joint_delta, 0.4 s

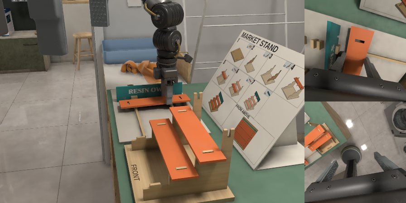R joints 135 28 -119 110 -71 35 168, 481 -219 419, 0 0 -100, 0 -100 0, 110. L joints 86 51 -123 85 -53 0 -34, 500 461 40, 1 0 -100, 36 -93 0, 55. Torso joints 854. Camera 593 -494 473, -14 90 -42, 99 15 0

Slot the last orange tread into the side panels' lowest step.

R500500500499500500499500 L545533549646420434749490
